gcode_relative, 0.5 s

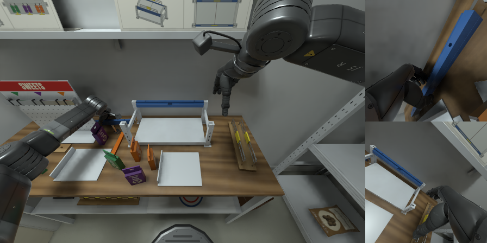R 455 -117 310, 0 0 -100, 100 0 0, 96, tips 15 -12 123, 21 106 124, 4 106 125, -13 107 122, -28 104 102. L 669 484 20, -8 53 -84, -100 0 9, 36, tips 15 -21 124, 21 -72 125, 4 -72 125, -12 -73 122, -27 -75 109. Base. Head 0 37. Camera 131 1 522, 73 0 -68, 0 -100 0

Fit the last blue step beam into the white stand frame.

T2 G91 G1 X-0.7 Y0.2 Z-0.3 A0.0 B0.0 C0.0 S28.2
T2 M100 (thumb) -0.1 -4.1 0.0
T2 M100 (index) -0.3 5.4 0.0
T2 M100 (middle) 0.0 4.8 -0.1
T2 M100 (ring) 0.0 5.9 0.0
T2 M100 (little) -0.1 4.2 0.0
